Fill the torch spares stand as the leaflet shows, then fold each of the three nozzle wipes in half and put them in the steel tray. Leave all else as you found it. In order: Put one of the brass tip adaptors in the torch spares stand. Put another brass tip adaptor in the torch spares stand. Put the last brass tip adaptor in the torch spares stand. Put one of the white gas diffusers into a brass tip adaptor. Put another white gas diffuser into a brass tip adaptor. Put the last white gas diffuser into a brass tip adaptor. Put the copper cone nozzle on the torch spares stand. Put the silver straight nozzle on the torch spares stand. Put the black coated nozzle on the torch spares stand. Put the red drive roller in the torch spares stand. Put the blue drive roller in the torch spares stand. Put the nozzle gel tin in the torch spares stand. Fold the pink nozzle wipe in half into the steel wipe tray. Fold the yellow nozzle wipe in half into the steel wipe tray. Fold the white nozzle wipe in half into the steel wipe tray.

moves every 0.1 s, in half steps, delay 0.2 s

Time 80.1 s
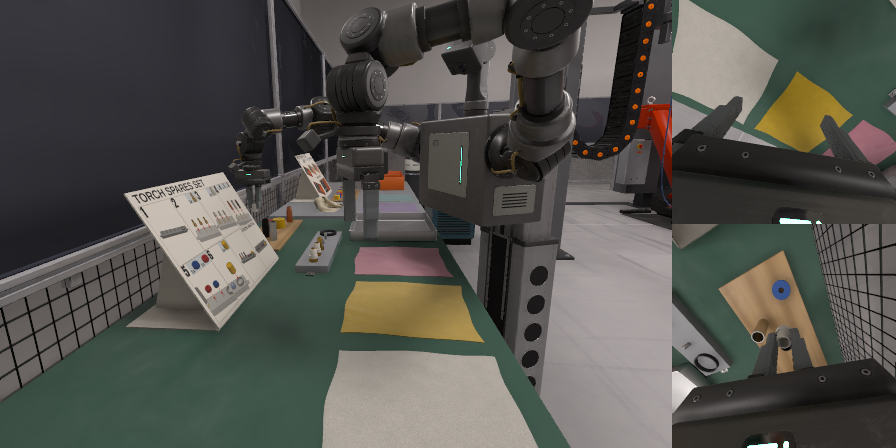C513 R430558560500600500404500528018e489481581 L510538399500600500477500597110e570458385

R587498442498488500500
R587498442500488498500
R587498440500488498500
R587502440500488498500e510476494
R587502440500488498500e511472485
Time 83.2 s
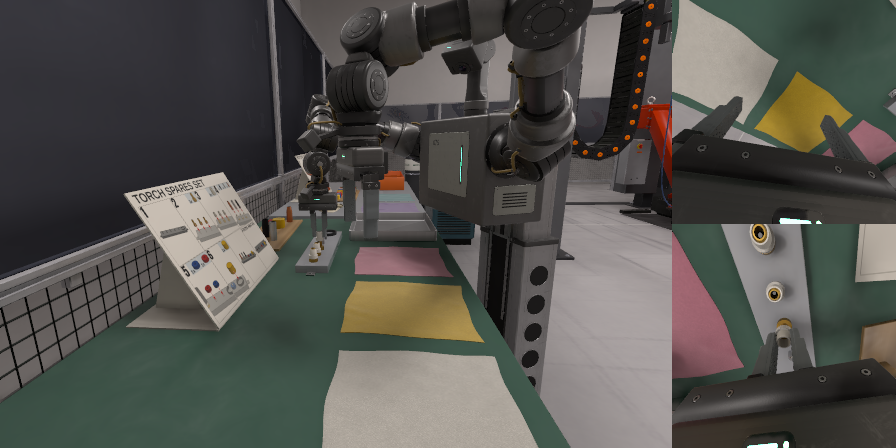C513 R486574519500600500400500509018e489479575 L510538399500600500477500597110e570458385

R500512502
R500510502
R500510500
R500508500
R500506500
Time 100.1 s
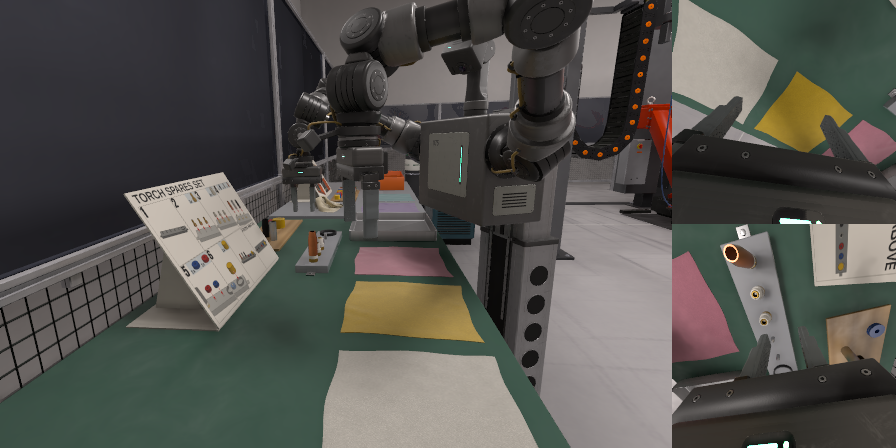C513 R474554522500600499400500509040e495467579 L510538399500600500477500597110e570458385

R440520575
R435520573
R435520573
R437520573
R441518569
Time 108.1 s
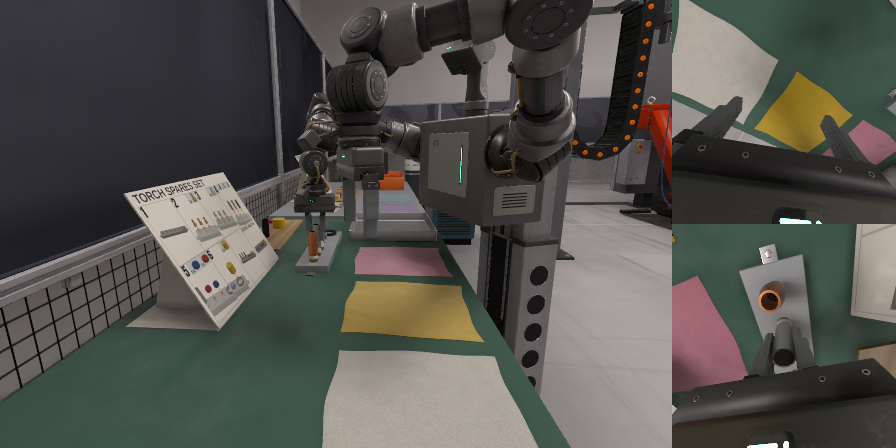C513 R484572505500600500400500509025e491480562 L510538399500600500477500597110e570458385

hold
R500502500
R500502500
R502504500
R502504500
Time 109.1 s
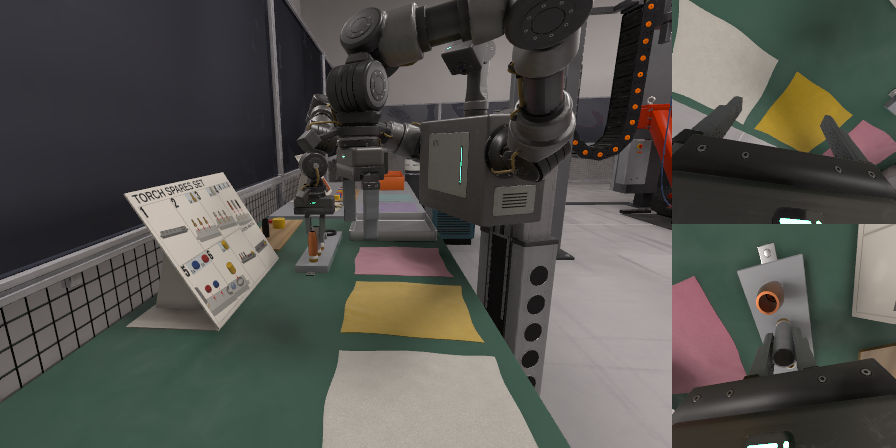C513 R484574505500600500400500509025e491481562 L510538399500600500477500597110e570458385

hold
R502500500500500500515
hold
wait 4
R500488500
R500476500
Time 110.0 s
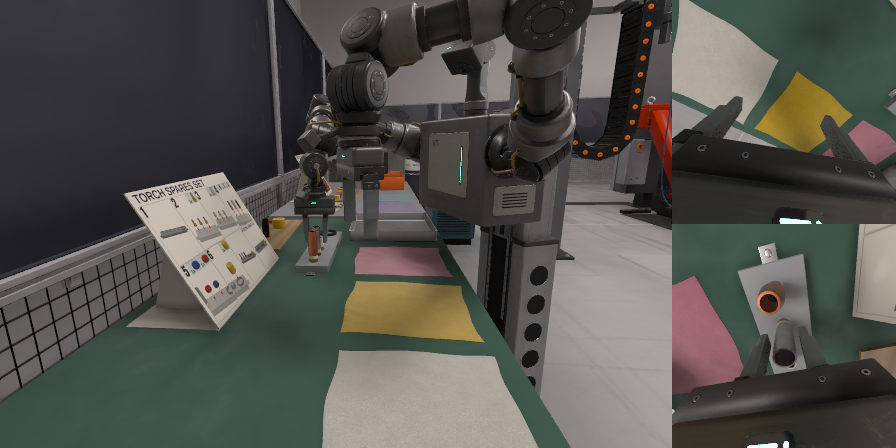C513 R484574505500600500400500509040e491481562 L510538399500600500477500597110e570458385

R500458500
R500448502
R500442504
R498444504
R496452508
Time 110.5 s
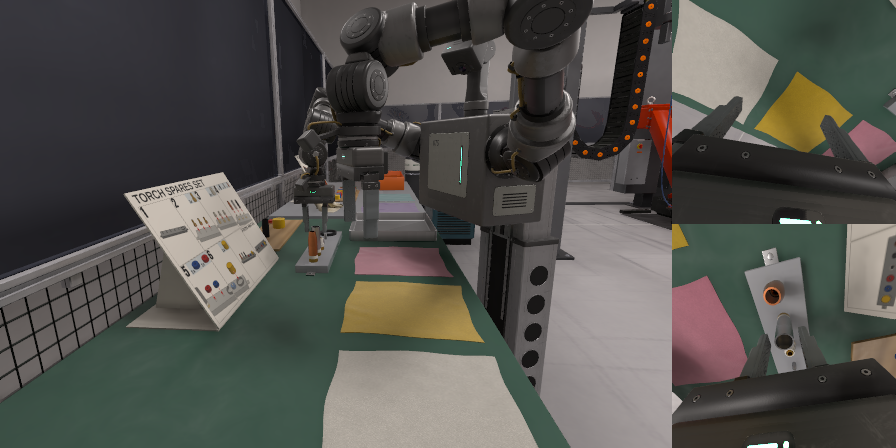C513 R484565505499600500400499509040e492476563 L510538399500600500477500597110e570458385

R493464516
R489474525
R486484535
R478492547
R475498557
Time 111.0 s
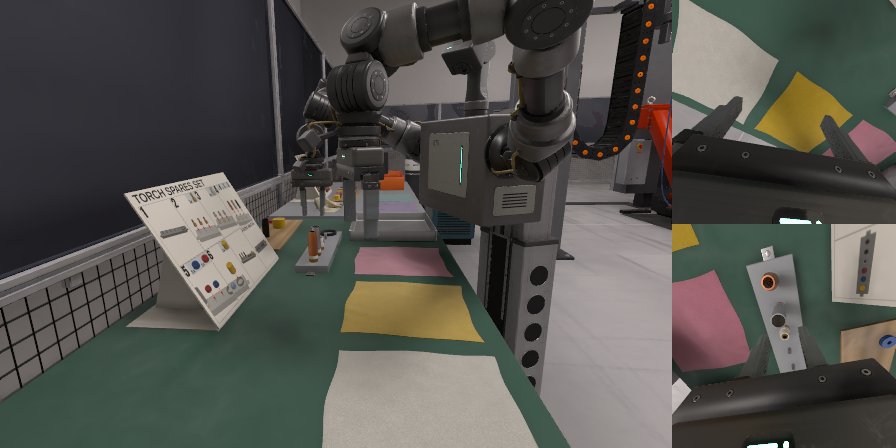C513 R483554509500600500400500509040e495469567 L510538399500600500477500597110e570458385

R467500572
R460502582
R450506584
R444510579e501504554
R438514577e500508544
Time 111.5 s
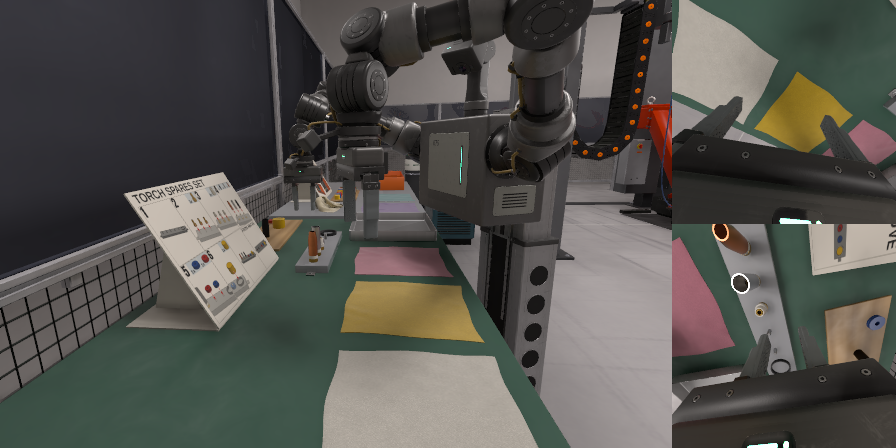C513 R474554527500600500400500509040e494469582 L510538399500600500477500597110e570458385

R433514573e500512538
R434516575e498516532
R434516575e497514526
R434516575
R432516575
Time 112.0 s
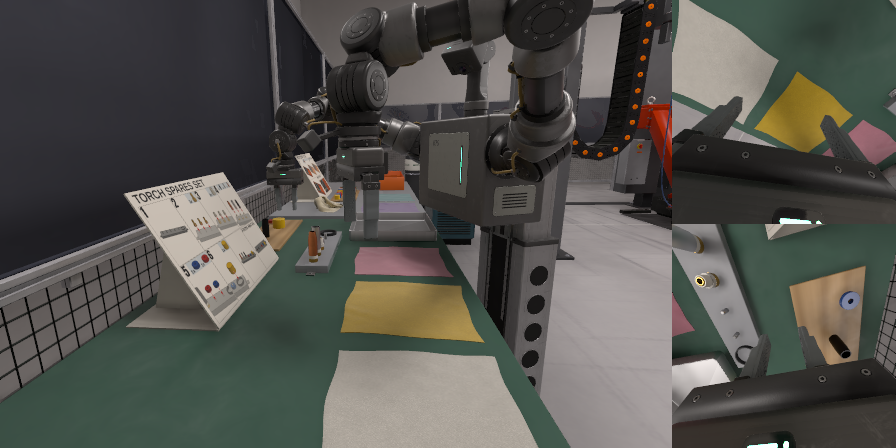C513 R457558547500600500400500509040e494472594 L510538399500600500477500597110e571458385

R435514571
R439514565
R447512559
R458510546
R470506533
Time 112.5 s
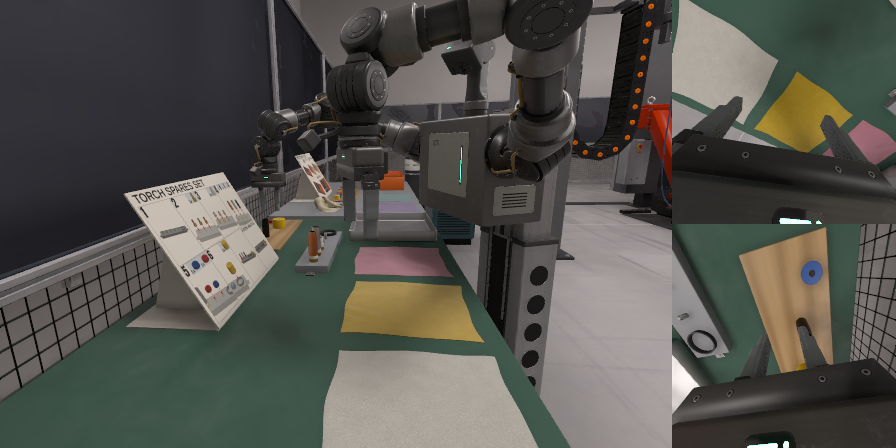C513 R440562566500600500400500509040e492476597 L510538399500600500477500597110e570458385

R479504523
R491502512
hold
R500500500
hold
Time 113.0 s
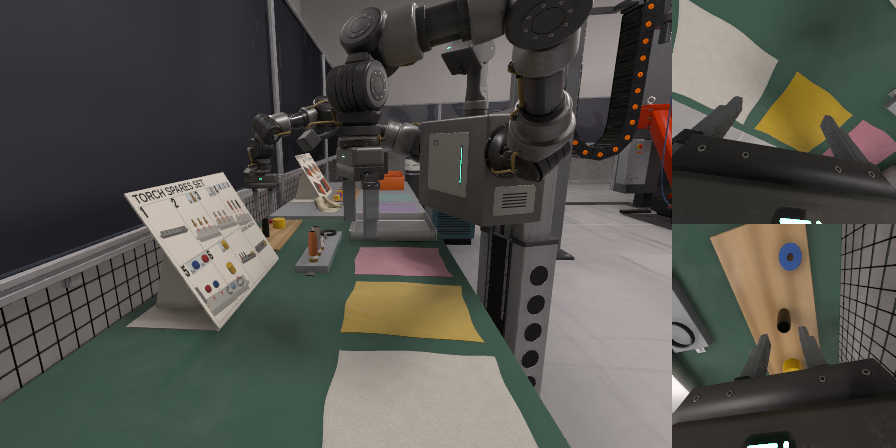C513 R434563572500600500400500509040e491479596 L510538399500600500477500597110e570458385

R500502498
R500512498
R500524498
R500540500
R500554500e488542509
R500562500
R500560500
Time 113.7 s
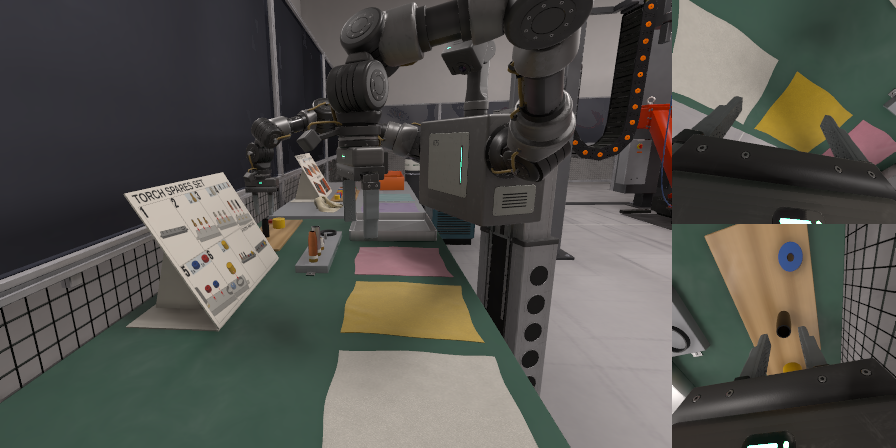C513 R434568572500600500400500509040e490482596 L510538399500600500477500597110e570458385

R500548498
R500532498
R500514500
R500504500
hold
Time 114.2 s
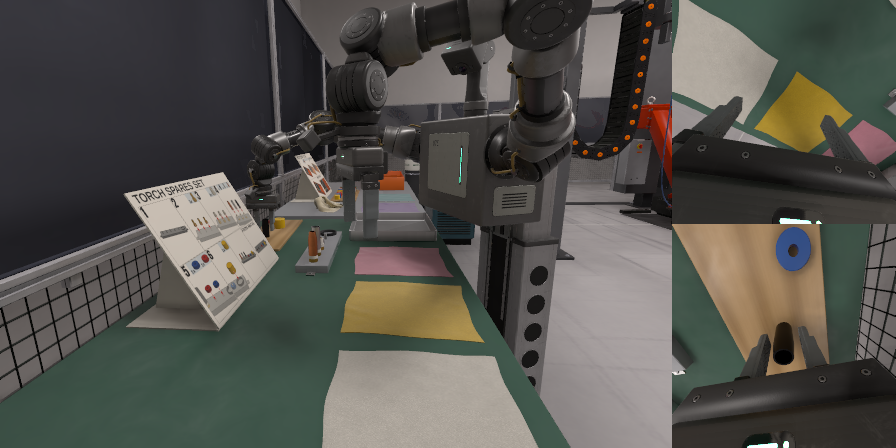C513 R434581572500600500400500509040e487492597 L510538399500600500477500597110e570458385

hold
R500500500500500500460
hold
hold
hold
hold
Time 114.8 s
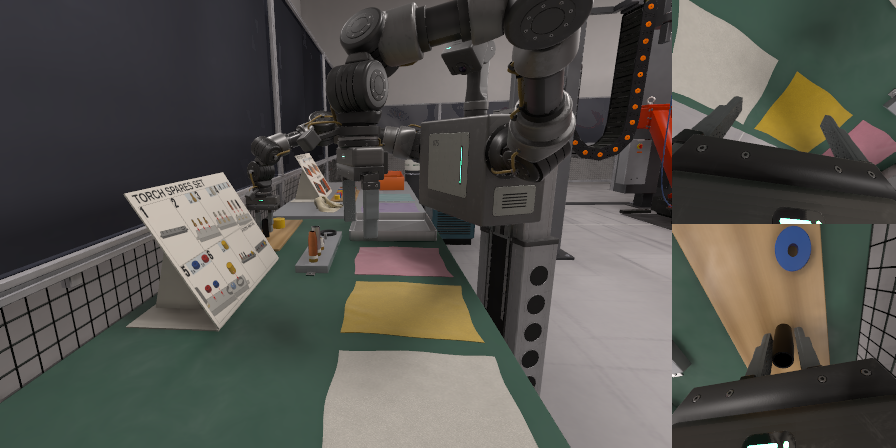C513 R433582572500600500400500509025e487492597 L510538399500600500477500597110e570458385

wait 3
R500488500
R500476500
R502458500
R502442500
R500428500
R500424500
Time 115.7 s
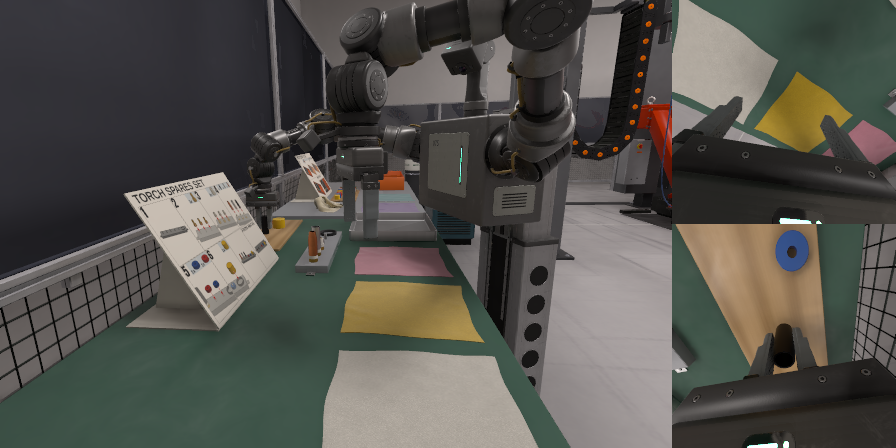C513 R433577572500600500400500509025e488489597 L510538399500600500477500597110e570458385

R502434498
R504446496
R512460489
R517470483
R525480475
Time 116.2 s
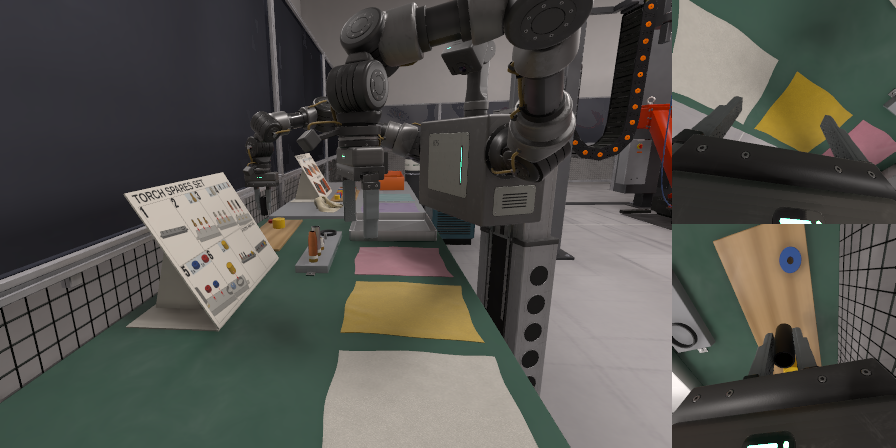C513 R434560571500600500400500509025e491479596 L510538399500600500477500597110e570458385

R532488466
R544494456
R553498445e508484506
R563498435e506484500
R571498429e504488494
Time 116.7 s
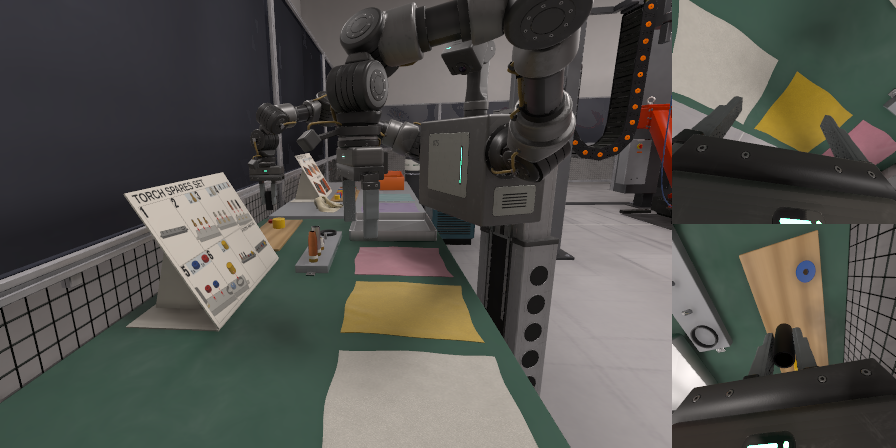C513 R441556564500600500400500509025e493475597 L510538399500600500477500597110e570458385

R573498426e501492488
R573500426e505482478
R574500424e506476468
R572498424e504480462
R573498426e500490460
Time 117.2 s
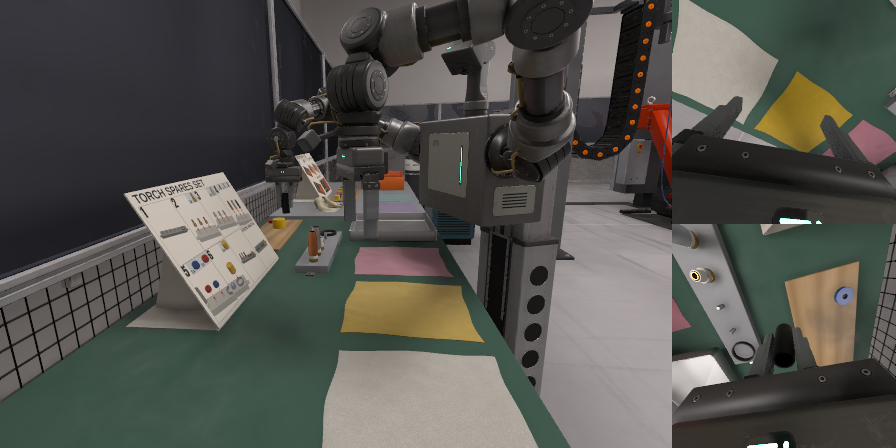C513 R459555546499600500400499509025e494471595 L510538399500600500477500597110e570458385

R571498429500500498500e498494456
R561500437e498496458
R553500445e500496462
R542504458e500500468
R531508469e499504476
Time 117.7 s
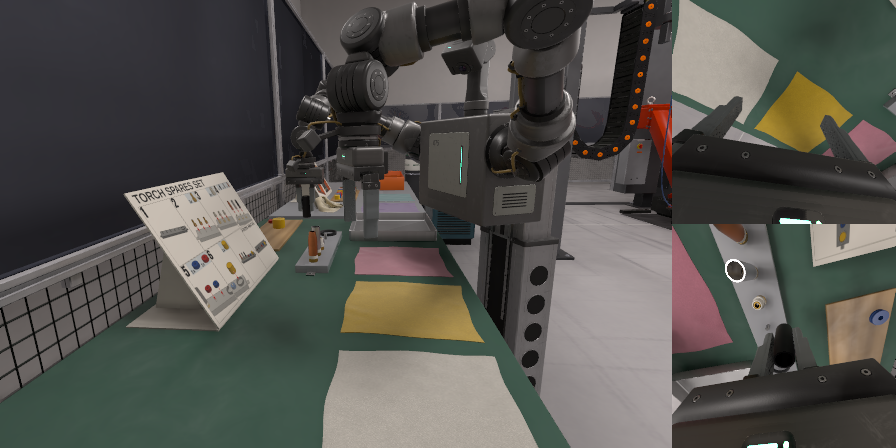C513 R477555527500600500400500509025e494467584 L510538399500600500477500597110e570458385

R523516477e495510482
R515526485e491516486
R508538494e490522490
R504544498
R502540500
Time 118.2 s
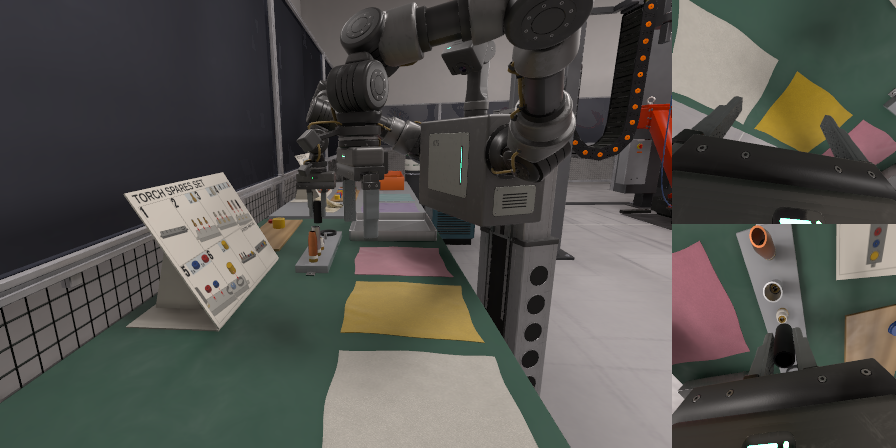C513 R485559519500600500400500509025e494469577 L510538399500600500477500597110e570458385

R500530500
R500516500
hold
hold
hold
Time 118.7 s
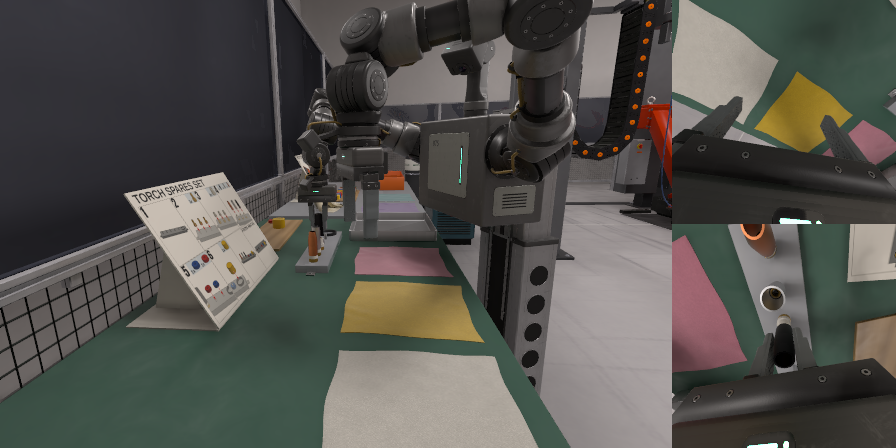C513 R486568518500600500400500509025e491475575 L510538399500600500477500597110e570458386

R500502500
R500508500498500500500
R500510502
R500510502
R500510500
R502510500
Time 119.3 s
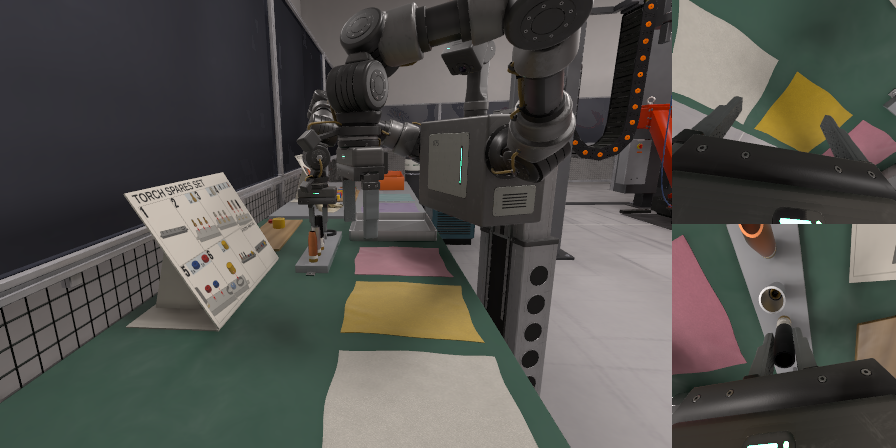C513 R486569519500600499400500509025e491476576 L510538399500600500477500597110e570458386

R502510500
R500510500
R500510500
R500508502
R500506502
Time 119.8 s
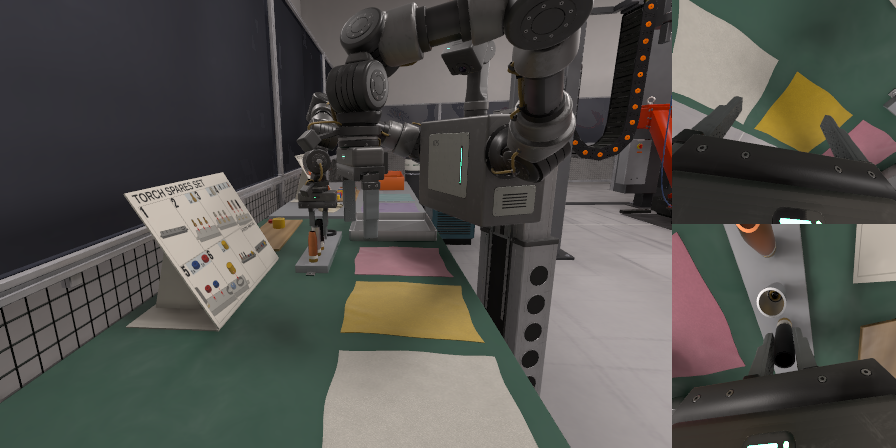C513 R486572518500600499400500509025e490478576 L510538399500600500477500597110e570458386

R500504500
hold
R500502500
R500504500
hold
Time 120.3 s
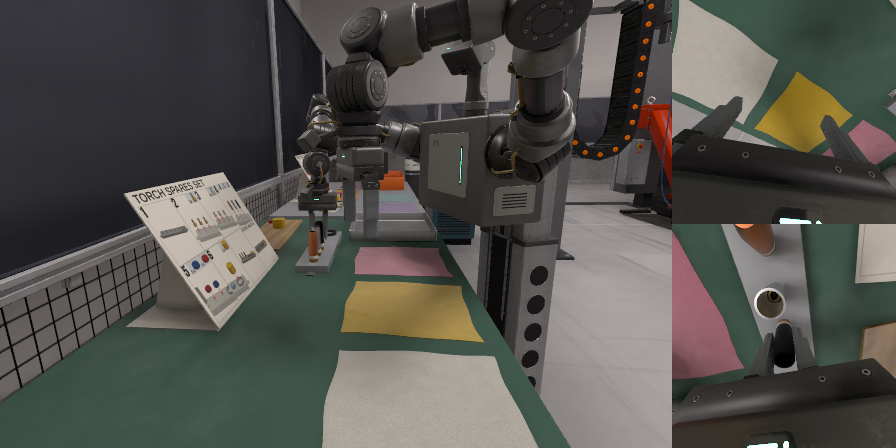C513 R486574519500600499400500509025e490479575 L510538399500600500477500597110e570458386

R500502500
R500500500
hold
hold
hold
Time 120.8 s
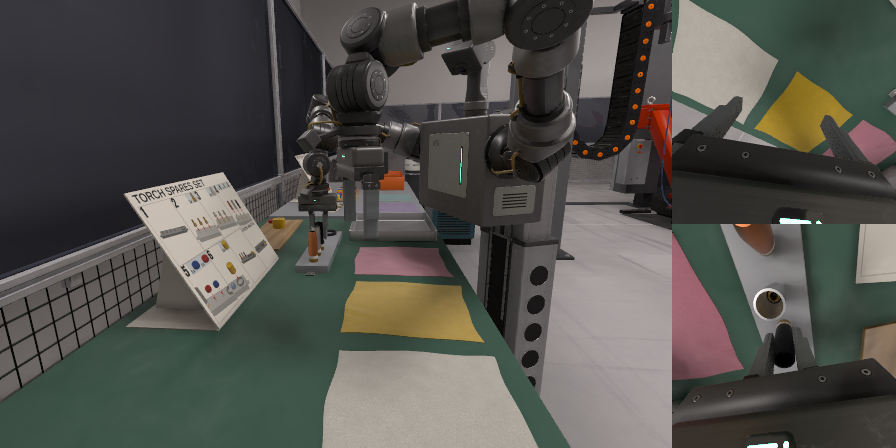C513 R486574519500600499400500509025e489480575 L510538399500600500477500597110e570458386

hold
hold
R500500500500500500515
hold
hold
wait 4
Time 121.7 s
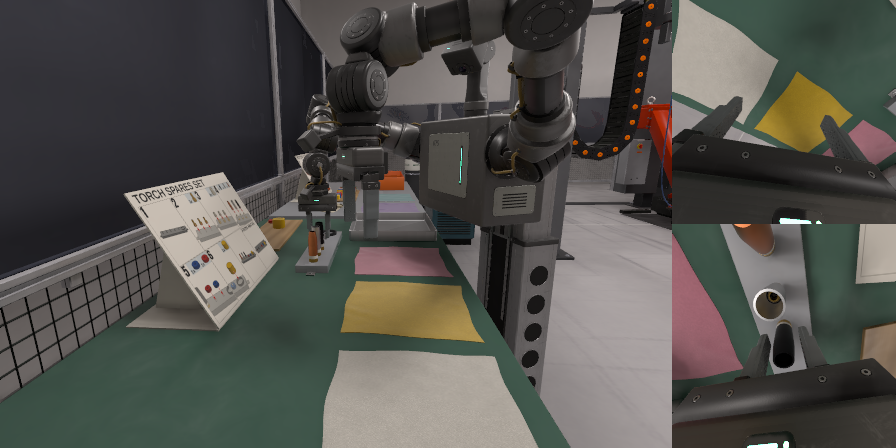C513 R486574518500600499400500509040e489480575 L510538399500600500477500597110e570458386

hold
R500488500500500500514
R502474500
R502456500
R500442502
R500438502
R498442504
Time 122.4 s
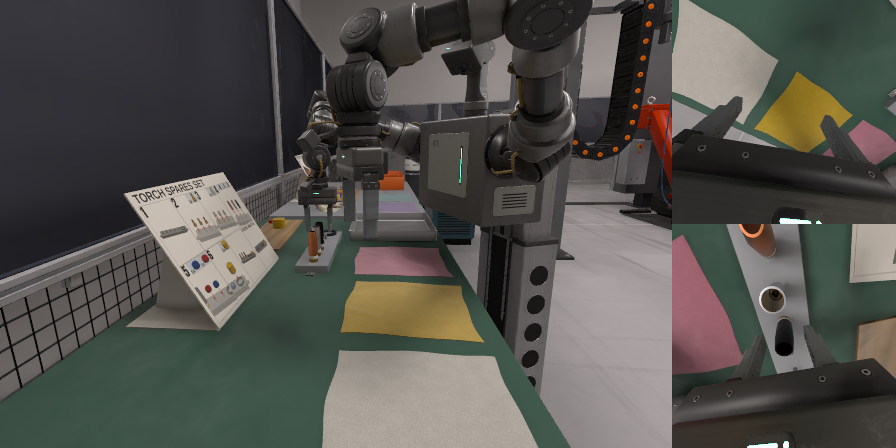C513 R486568518500600499400500509054e491476576 L510538399500600500477500597110e570458386

R495454512
R491466518
R487478531
R482486541
R475494557
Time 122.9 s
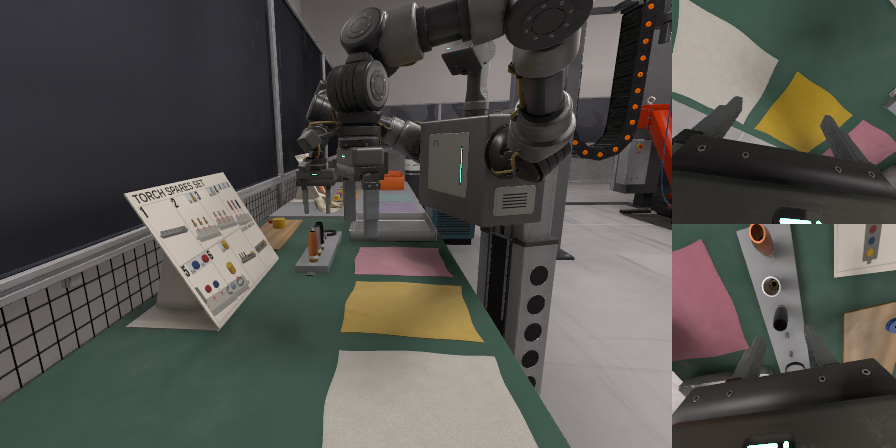C513 R485555521500600499400500509054e494468580 L510538399500600500477500597110e570458386

R469500570
R462504584e509500564
R456506594502500500500
R456508594
R454512594
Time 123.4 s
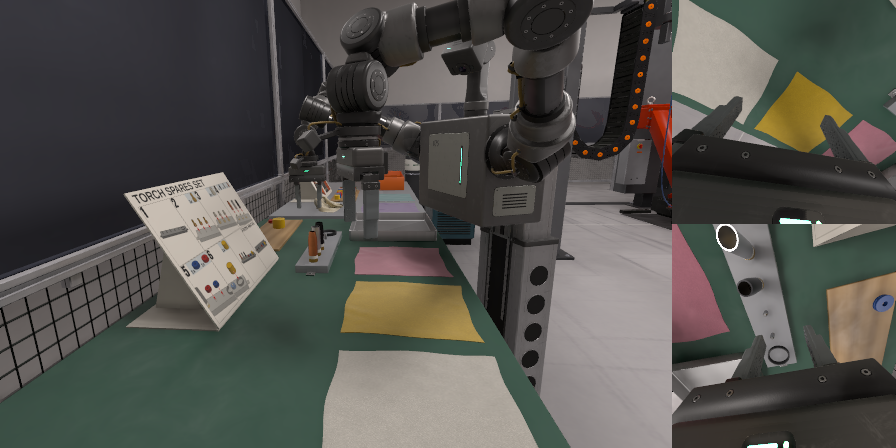C513 R476554539500600500400500509054e496468594 L510538399500600500477500597110e571458385

R452516594
R450518594
R452518594
R454518592
R452516594e512512539
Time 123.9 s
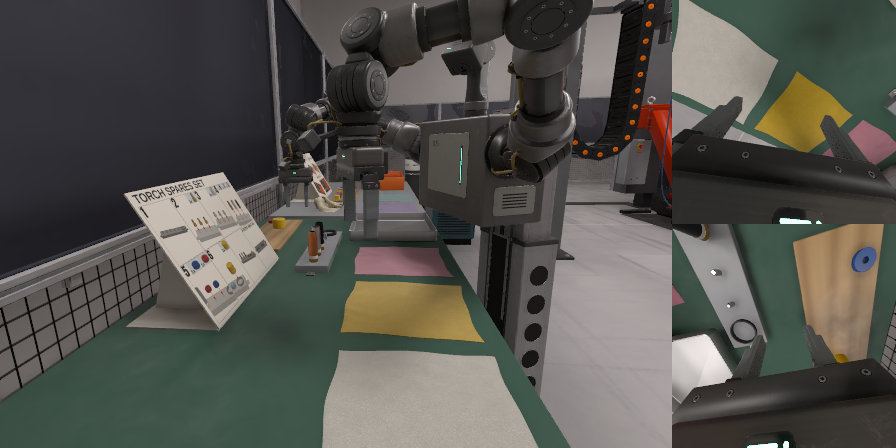C513 R464558564501600500400501509054e498472611 L510538399500600500477500597110e571458386

R452516594e512512535
R452516592e507514528
R452518592e505516522
R450516594
R452516592
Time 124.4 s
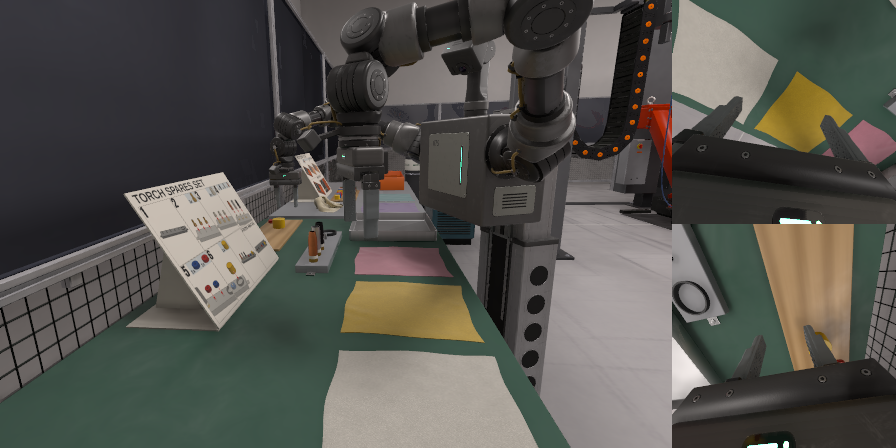C513 R451563589501600500400501509054e500476621 L510538399500600500477500597110e571458385

R452516592
R452516592e490532500
R452516592e482540491
R456518586e477538477
R462514576
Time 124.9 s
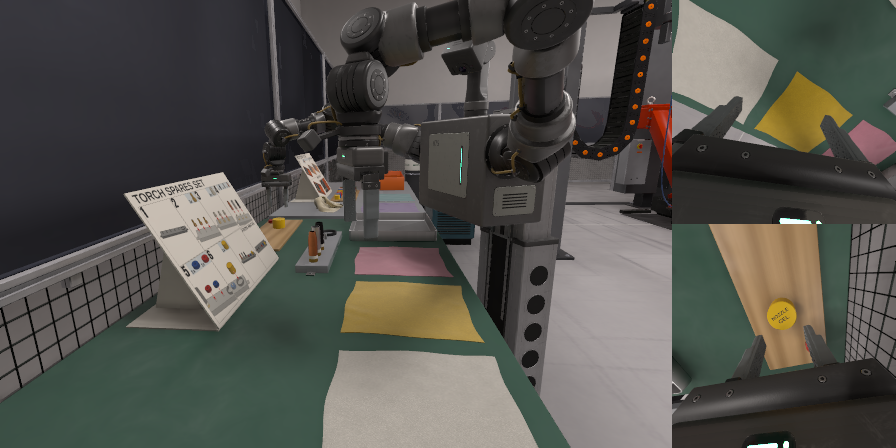C513 R438567613501600500400501509054e499482622 L510538399500600500477500597110e571458385

R467510562
R476506543
R483506529e481540473
R491504514e489528486
R496502504500500502500e496512494
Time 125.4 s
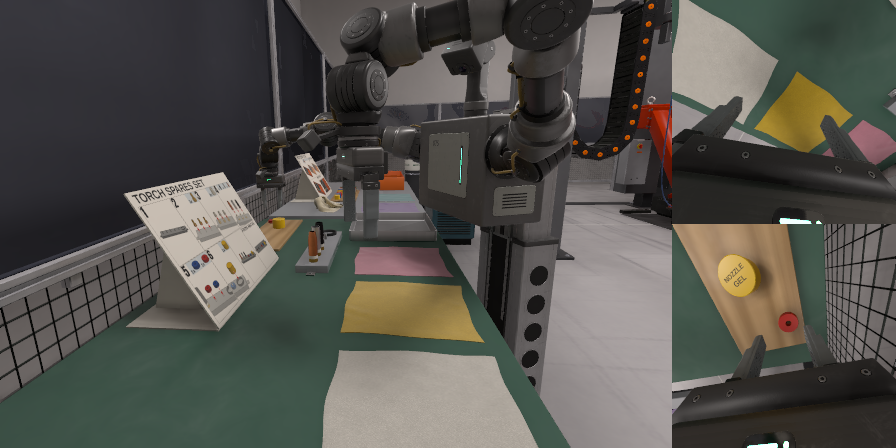C513 R430570630501600500400501509054e492492614 L510538399500600500477500597110e571458385

R500498500
hold
hold
R500510500
R500522500
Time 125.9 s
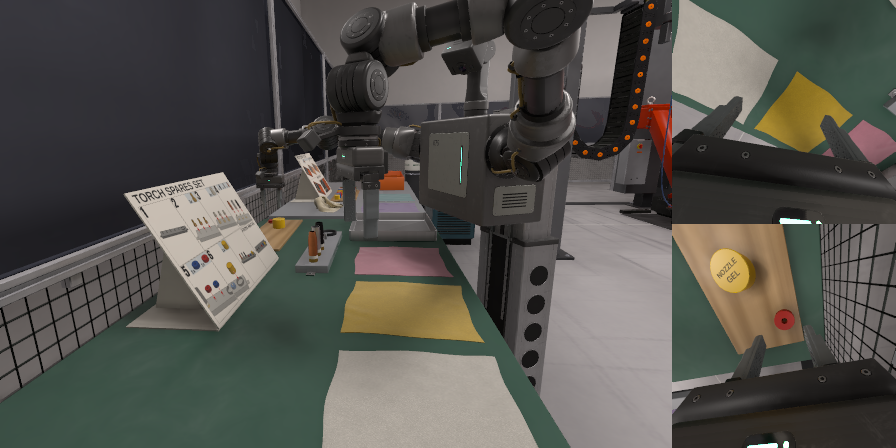C513 R429570631500600500400500509054e491496612 L510538399500600500477500597110e570458385

R500536500
R498546498
R498552498
R498550498
R500540500502502500500
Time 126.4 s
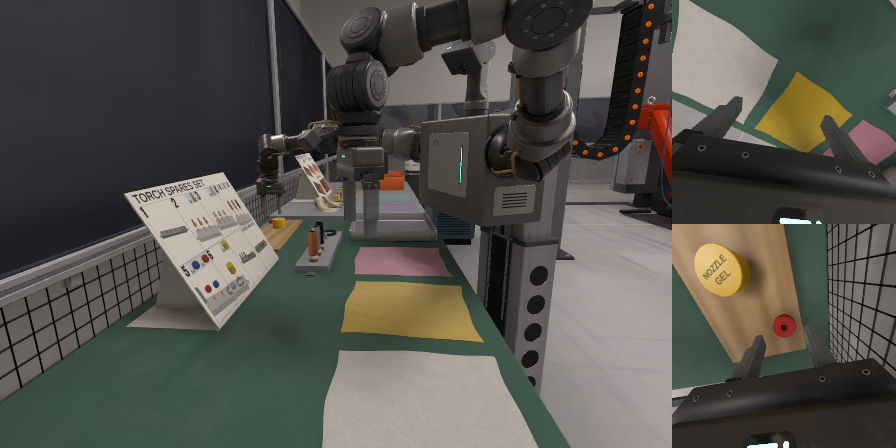C513 R429579631500600500400500509054e490500613 L510538399500600500477500597110e570458385

R500528500
R500512500500500500500
hold
R500500500
hold
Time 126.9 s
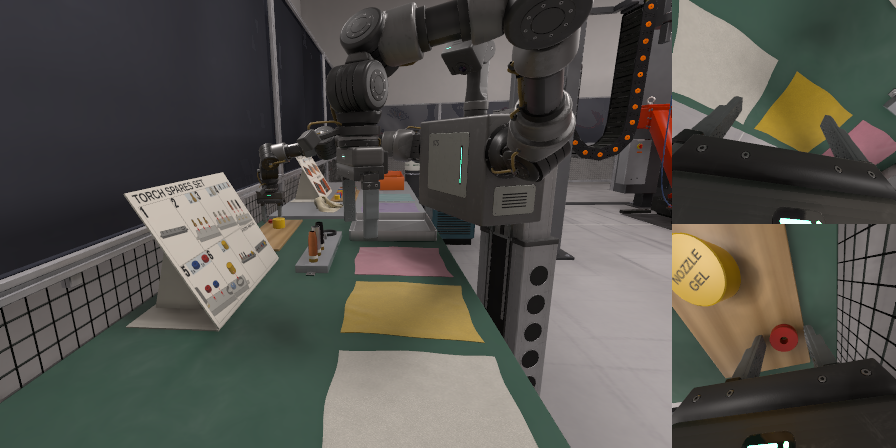C513 R429586631500600501400500510054e490505613 L510538399500600500477500597110e570458385

R500500500500500500460
R500498500500500500460
R500498500500500500460
R500500500500500500460
R500500500500500500465
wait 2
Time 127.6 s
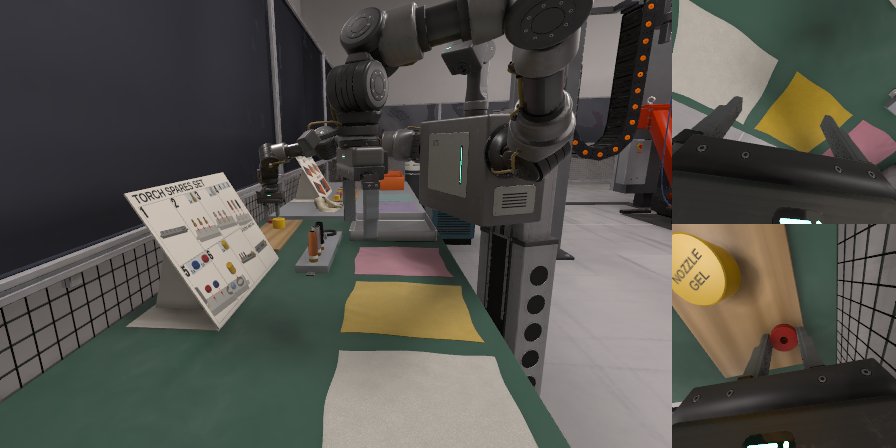C513 R429586630500600500400500510035e490505613 L510538399500600500477500597110e570458385

hold
R500488500
R500474500
R500456500
R502442500
R502438496
R504444494
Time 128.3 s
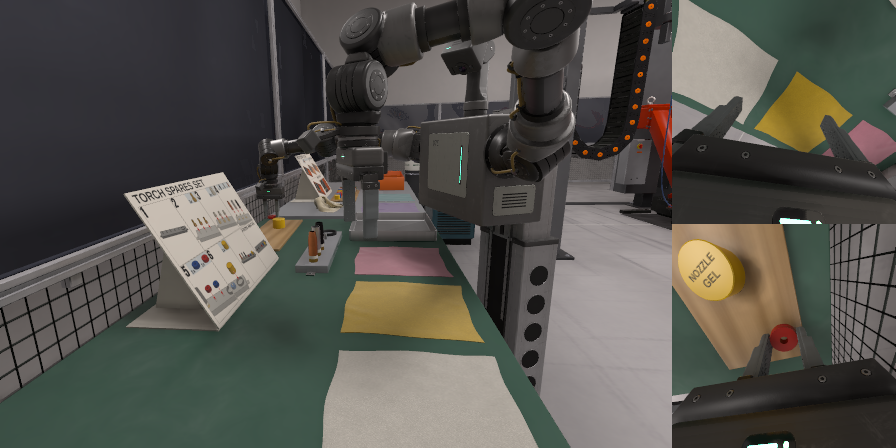C513 R429580631500600500400500510035e490502613 L510538399500600500477500597110e570458385

R507454488
R513466481
R519478471
R524488461
R533494446
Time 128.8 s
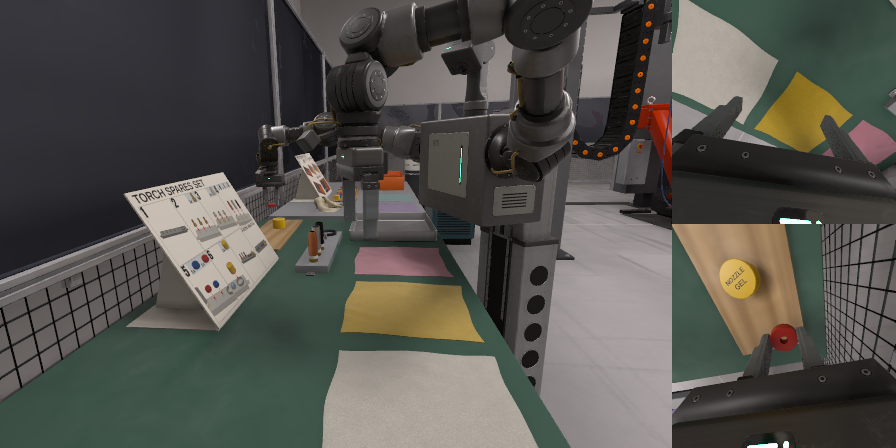C513 R431568627500600501400500510035e492493613 L510538399500600500477500597110e570458385

R539496434
R546496422e526478535
R552496411e521482527
R556498407e515490519
R556498409498500498500e508492510
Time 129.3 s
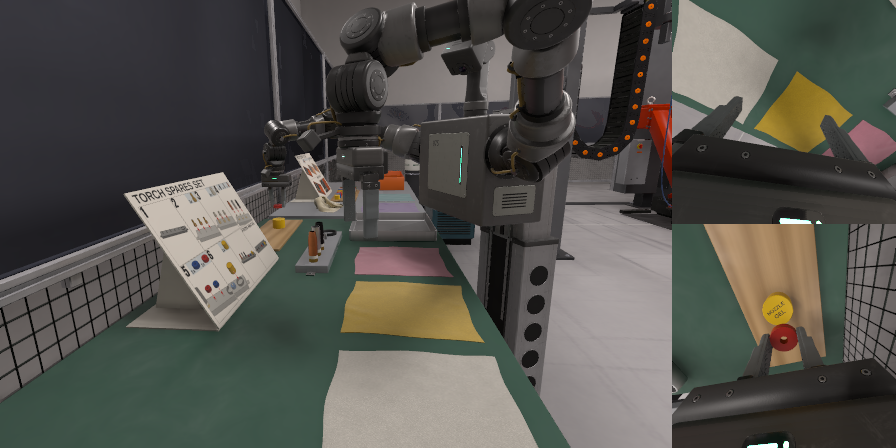C513 R440567611500600501400500510035e498486624 L510538399500600500477500597110e570458385

R556500409e504484496
R556498407e499476484
R558500405e495480478
R556498407
R556500407
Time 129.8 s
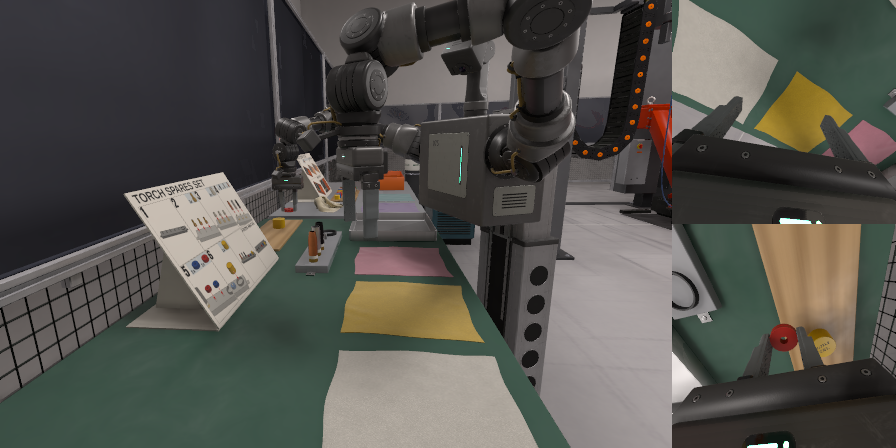C513 R455566587500600501400499509035e501482625 L510538399500600500477500597110e570458386

R556500407
R556500407
R554500409
R556500409e481488441
R556498407e483486435
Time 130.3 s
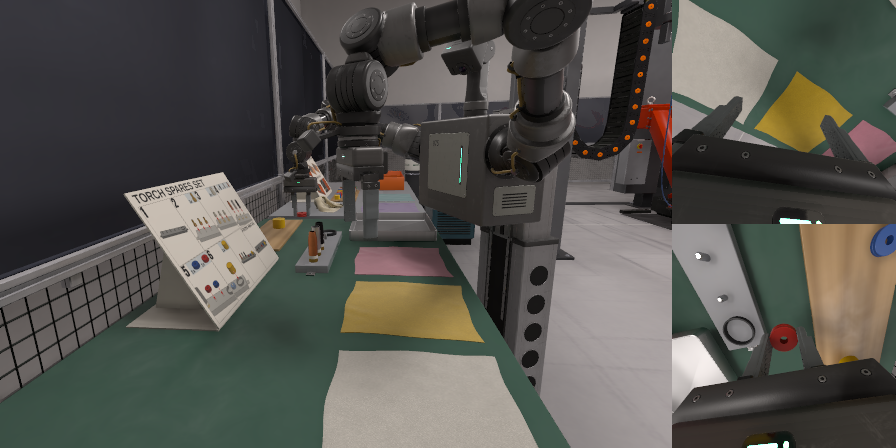C513 R470566563500600501400500510035e497479616 L510538399500600500477500597110e570458386

R552498413e483492435
R546500422e485494439
R537500438
R530502453
R522508467
